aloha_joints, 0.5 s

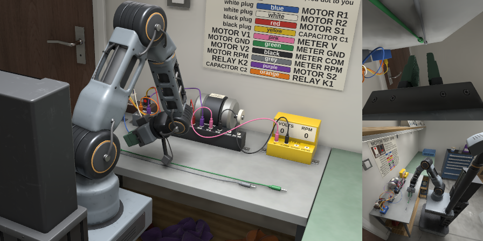R joints 11 28 129 66 65 24, 394 92 859, -1 84 -54, -100 -2 0, 19. Torso joints 434. Base. Camera -679 -585 1492, 82 39 -41, 44 -90 3
[0.196, 0.494, 2.250, 1.146, 1.131, 0.426, 0.20, 0.434, 0.000, 0.000, 0.000]

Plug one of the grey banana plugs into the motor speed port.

[0.002, 0.425, 2.395, 1.436, 1.021, 0.382, 0.20, 0.434, 0.000, 0.000, 0.000]
